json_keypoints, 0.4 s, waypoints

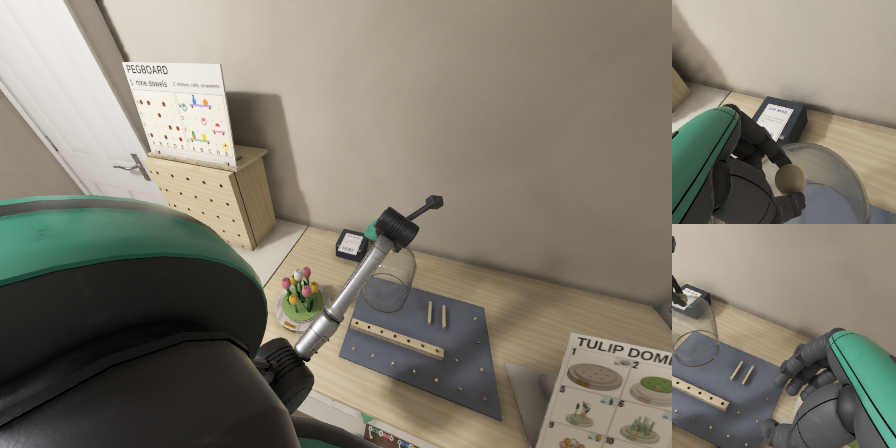R 421 -162 480, -18 38 -91, 91 42 -1, 30, tips 15 24 125, 21 69 126, 4 70 125, -12 70 122, -28 72 109. L 513 247 281, 38 -17 -91, -42 -91 0, 11, tips 15 -28 124, 15 -63 125, 7 -44 63, -10 -41 57, -22 -40 52. Base. Head 42 38. Camera 67 57 716, 58 53 -62, 67 -74 0
{"right": {"points": [443.1, -207.0, 588.5, 398.5, -172.2, 479.7, 444.0, -151.1, 479.4], "thumb": [15.0, 24.1, 124.5], "index": [21.0, 69.1, 125.6], "middle": [4.0, 69.5, 125.1], "ring": [-12.4, 70.1, 121.7], "little": [-27.7, 71.8, 109.3]}, "left": {"points": [467.9, 267.8, 390.7, 506.6, 233.3, 281.4, 519.6, 261.4, 281.5], "thumb": [14.7, -27.6, 124.1], "index": [15.1, -63.2, 125.5], "middle": [6.5, -44.1, 63.3], "ring": [-9.8, -41.2, 56.8], "little": [-21.5, -40.1, 51.9]}, "base": [0.0, 0.0, 0.000], "head": [0.733, 0.665]}

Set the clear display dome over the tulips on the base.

{"right": {"points": [442.2, -206.6, 588.7, 397.8, -171.7, 479.9, 443.2, -150.7, 479.6], "thumb": [15.1, 24.0, 124.5], "index": [21.0, 69.4, 125.8], "middle": [4.1, 68.9, 125.1], "little": [-27.6, 71.6, 109.3]}, "left": {"points": [407.3, 304.6, 446.4, 455.9, 289.2, 337.3, 458.4, 309.1, 337.5], "thumb": [18.3, -58.4, 112.0], "index": [21.1, -32.5, 111.6], "middle": [6.5, -45.1, 62.1], "ring": [-9.8, -43.2, 55.7], "little": [-21.4, -40.6, 51.4]}, "base": [-0.1, -0.2, 0.000]}
